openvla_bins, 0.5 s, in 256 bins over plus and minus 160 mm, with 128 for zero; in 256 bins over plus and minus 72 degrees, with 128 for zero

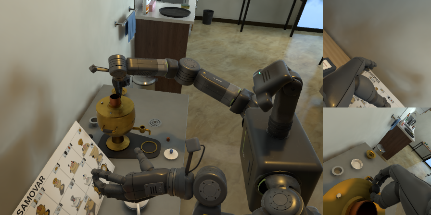R -205 -71 1139, -6 80 60, -5 -60 80, 20, tips 14 29 124, 24 64 125, 6 65 125, -10 41 57, -21 41 52. L -105 133 577, -65 -28 71, 75 -35 56, 96, tips 15 12 123, 21 -106 124, 4 -106 125, -13 -107 122, -28 -104 102. Base. Camera 921, 6 -80 -60

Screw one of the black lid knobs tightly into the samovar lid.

128 128 128 127 141 138 59 125 112 132 130 137 131 128 136 131 128 128 128 128 128 128 128 128 128 128 128 128 255 128 128 128 128 128 128 128 128 128 128 128 128 128 128 128 128 128 128
